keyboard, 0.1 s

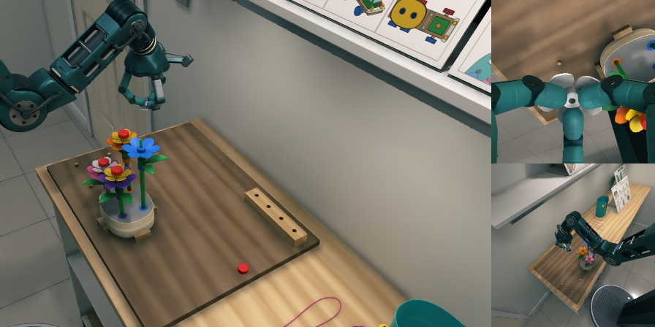R -194 576 965, -3 100 -2, -38 -3 -92, 12, tips 0 -15 136, 12 7 136, -12 7 136. Base. Camera 1634, 4 61 80, 100 -7 0

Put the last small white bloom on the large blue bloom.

> r7 s23 e3 x12
